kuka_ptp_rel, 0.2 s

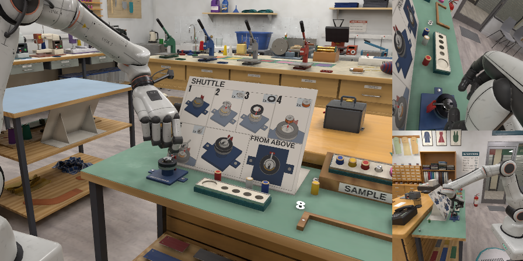R joints 7 19 98 -66 103 99, 529 -192 81, 0 -5 -100, -61 -79 4, 23, tips 24 35 155, 24 98 157, 9 61 102, -14 57 87, -31 56 79. Torso joints 424. Camera -317 -595 447, 89 33 -31, 35 -94 2

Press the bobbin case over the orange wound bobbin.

PTP_REL {A1 -1.08, A2 -7.26, A3 6.16, A4 0.77, A5 -3.72, A6 5.32}
GRIP(22.9)
SET_ring({ring_x 0.0, ring_y 0.8, ring_z 2.5})
SET_little({little_x -0.6, little_y 0.0, little_z 1.9})
